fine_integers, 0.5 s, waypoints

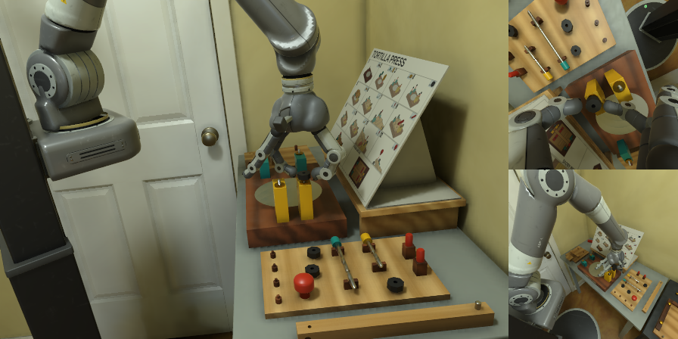R 389 -357 143, 0 0 -100, -40 92 0, 33, tips 0 -30 158, 30 117 163, 0 27 160, -30 125 157. Base. Camera -100 -926 461, 51 78 -36, 81 -58 -11
38907,-35660,14293,-6351,30762,48,3330,0,-2977,15759,3034,11725,16338,0,2682,15998,-3034,12462,15690,0,0,0

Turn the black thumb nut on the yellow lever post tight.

38967,-35634,14290,-6821,30677,27,2579,0,-2527,15759,3034,12470,15661,0,2232,15998,-3034,12414,15750,1,-1,-1
